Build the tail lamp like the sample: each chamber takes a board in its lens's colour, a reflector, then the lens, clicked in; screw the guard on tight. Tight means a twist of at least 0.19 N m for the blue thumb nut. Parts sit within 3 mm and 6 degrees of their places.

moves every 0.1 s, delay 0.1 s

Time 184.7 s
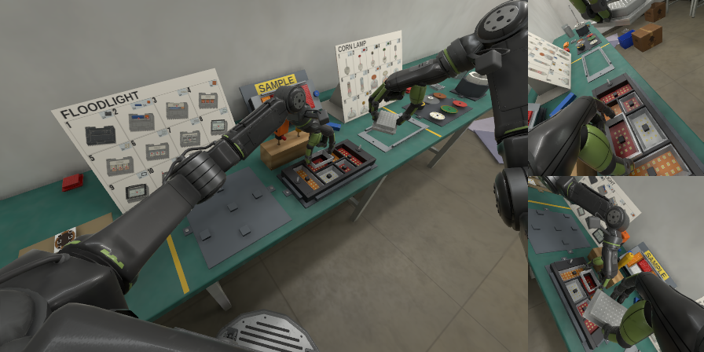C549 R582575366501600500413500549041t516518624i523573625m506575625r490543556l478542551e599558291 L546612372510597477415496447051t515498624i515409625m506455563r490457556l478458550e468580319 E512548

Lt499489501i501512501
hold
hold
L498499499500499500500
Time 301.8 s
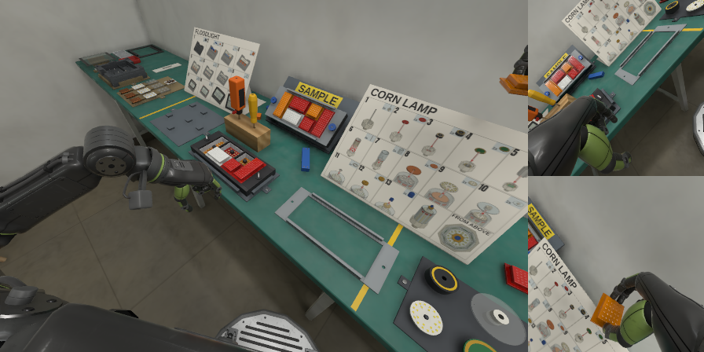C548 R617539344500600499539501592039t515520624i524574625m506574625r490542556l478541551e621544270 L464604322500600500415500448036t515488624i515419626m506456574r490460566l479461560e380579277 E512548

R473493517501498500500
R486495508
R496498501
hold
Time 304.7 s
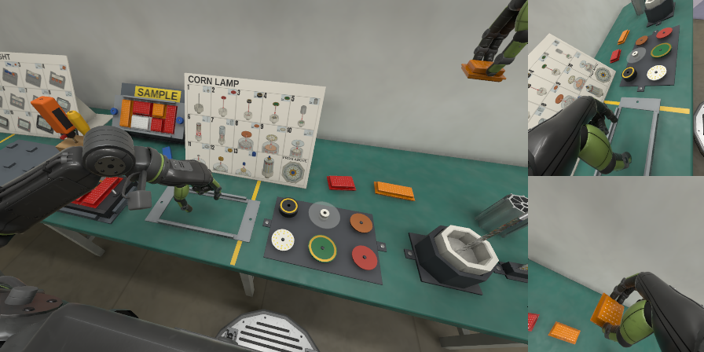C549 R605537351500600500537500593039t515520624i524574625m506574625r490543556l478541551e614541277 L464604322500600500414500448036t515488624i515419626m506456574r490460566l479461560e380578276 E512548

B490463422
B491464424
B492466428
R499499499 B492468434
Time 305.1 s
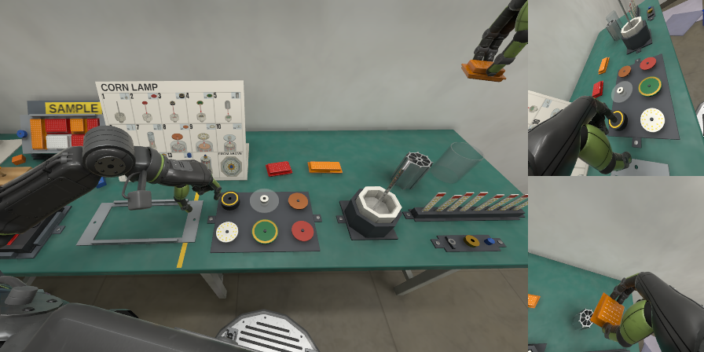C548 R605537351500600500537500593039t515520624i524574625m506574625r490543556l478541551e614541278 L464604322500600500414500448036t515488624i515419626m506456574r490460566l479461560e380578276 E512548

B493471440
B494474446
B495478454
B496482462
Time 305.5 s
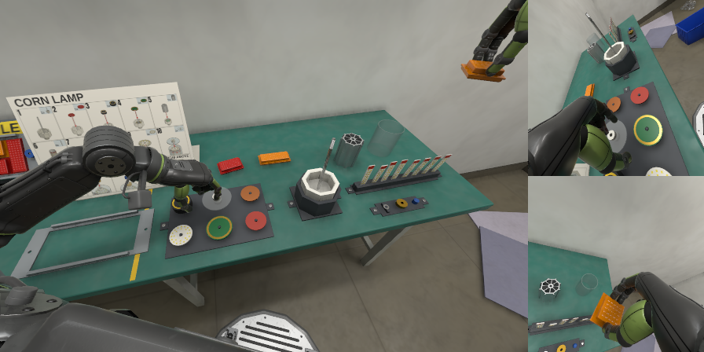C548 R605537352500600500537500593039t515520624i524574625m506574625r490543556l478541551e614541278 L464604322499600500414499448036t515488624i515419626m506456574r490460566l479461560e380579276 E512548

B497486470
B498490478
B499494488
hold
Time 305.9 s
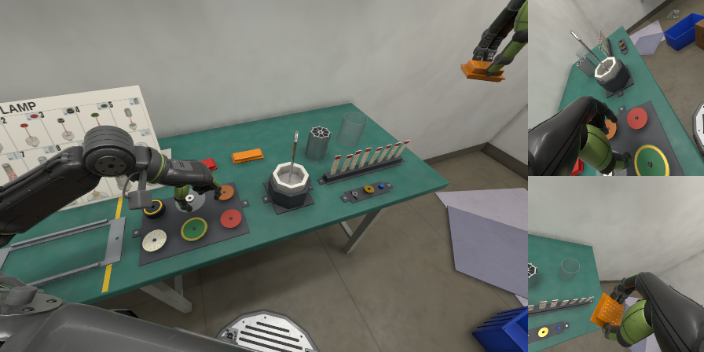C548 R605537352500600500537500593039t515520624i524574625m506574625r490543556l478541551e614541278 L464604322499600500415500448036t515488624i515419626m506456574r490460566l479461560e380579277 E512548

hold
hold
hold
hold
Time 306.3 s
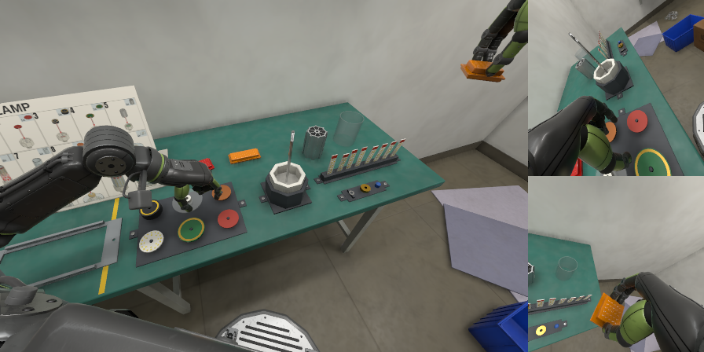C548 R605537352500600500537500593039t515520624i524574625m506574625r490543556l478541551e614541278 L464604322500600500415500448036t515488624i515419626m506456574r490460566l479461560e380579276 E512548

hold
Li500498499
R500499499 Lt500509500i500488498m500498509r500500503
Lt499525498i502475495m498480531r499495523l501502509
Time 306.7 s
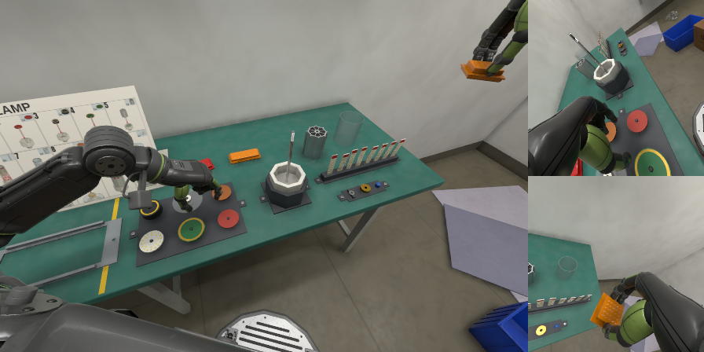C548 R605537352500600500537500593039t515520624i524574625m506574625r490543556l478541551e614541278 L464604322500600500415500448036t515488624i515419625m506456574r490460566l479461560e380579276 E512548

Lt499538489i505460486m497443539r496465546l498486536
Lt501534485i506465483m498420522r496424538l493445542
Lt500524484i504478487m500439503r495419513l488419516
Lt501511490r502452495l493434491
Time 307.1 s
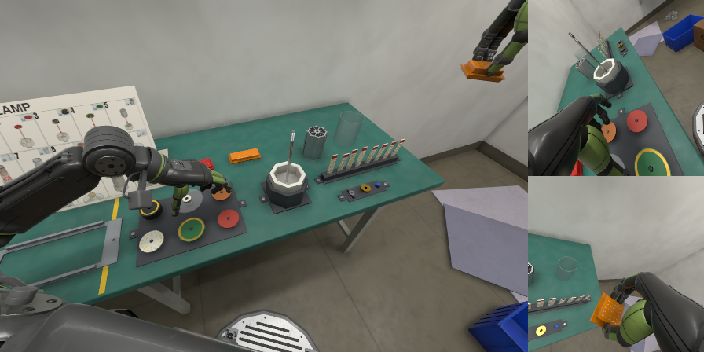C548 R605537352500600500537500593039t515520624i524574625m506574625r490543556l478541551e614541278 L464604322500600500414500448096t515525616i520379613m503403617r486425614l476446598e380579276 E512548

Lm501489495r503484493l498469482
Lt500501498r502492495l501490491
L501499503t500494506i500509508m500508508r500506506l503502502
L504500514500501500500t500488510i500512510m500511510r500509508l502507507
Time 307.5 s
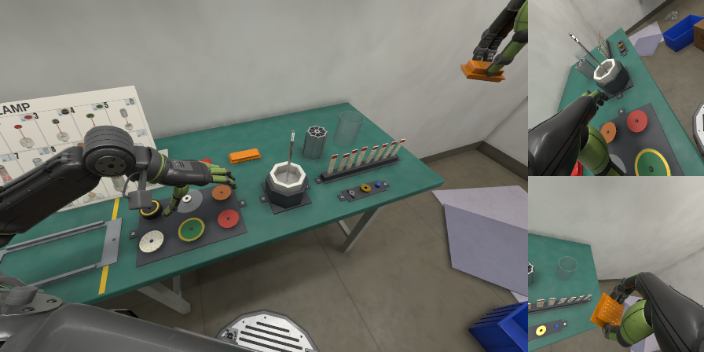C548 R605537352500600500537500593039t515520624i524574625m506574625r490543556l478541551e614541278 L464604322500600500414500448096t515536606i521370607m504371609r488374607l470379588e380579276 E512548

L507502526500503500500i500513509m500512509r500510508l502508508
L511503537500504500500t500491506i500506504
L513503544501505500500t500499502i500501500m500501500
L513503547501505500500t500507496i500500501m500501501
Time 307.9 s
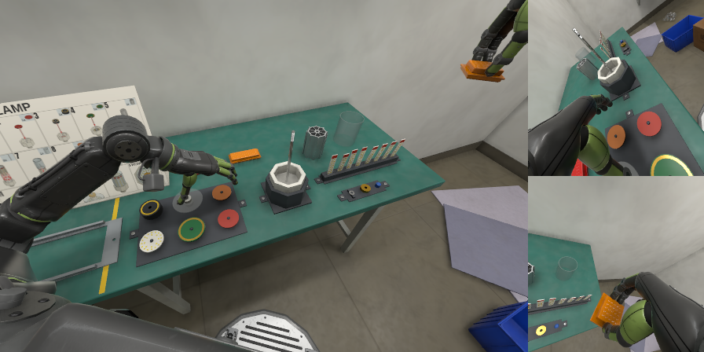C548 R605537352500600500537500593039t515520624i524574625m506574625r490543556l478541551e614541278 L467605333500600499413500451096t515524616i521384617m504383619r488383616l472386595e388586285 E512548

L513503547501504500500t500503498i500501502
L513503546501504499500t500499500i500502502m500501501
L513503547501505499500
L513503547501505500500t500496502i500501500
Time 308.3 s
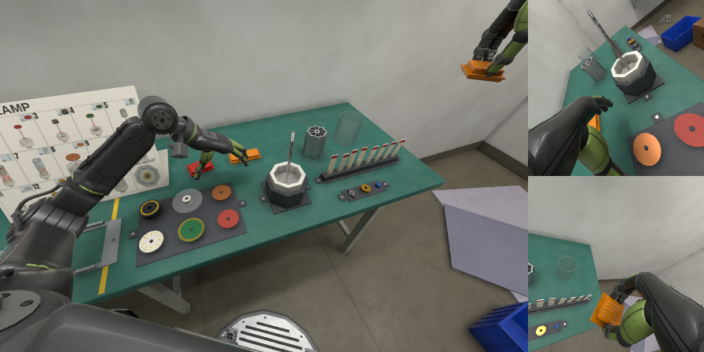C548 R605537352500600500537500593039t515520624i524574625m506574625r490543556l478541551e614541278 L473607354500600500410500457096t515526615i521384619m504384620r488384616l472387596e401590298 E512548

L513503548501505500500t500498501
L513503549501504500500t502498501
L512505547502504499500t500499501
L511509544502504499500
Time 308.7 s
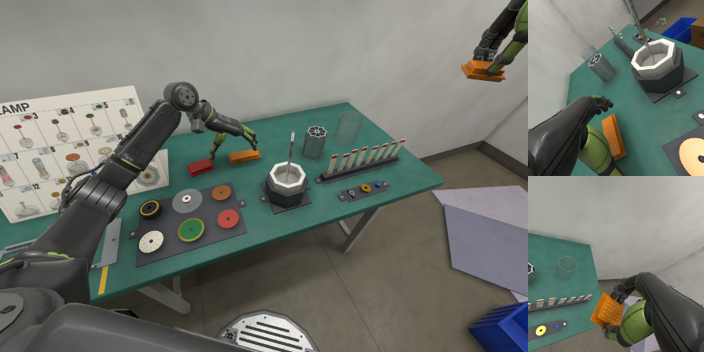C549 R605537351500600500537500593039t515520624i524574625m506574625r490543556l478541551e614541277 L478609375500600499407500464096t516522617i521385619m504384620r487384616l472387596e417587311 E512548

L509513536501503500500t499500500
L505516520501502500500
L501515508
L499509502
